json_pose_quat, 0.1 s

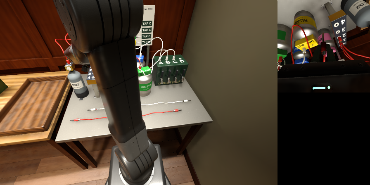R 534 203 305, 54 6 -84, 18 97 19, 14. Base. Head -2 45. Camera -88 -3 697, 71 -3 -71, -4 -100 0
{"arm": {"position": [0.534, 0.203, 0.305], "rotation": [0.275, 0.115, 0.952, 0.065], "gripper": 0.014}, "base": [0.000, 0.000, 0.000], "head": [-0.043, 0.786]}

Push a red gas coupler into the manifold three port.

{"arm": {"position": [0.552, 0.208, 0.317], "rotation": [0.336, 0.068, 0.938, 0.050], "gripper": 0.000}}
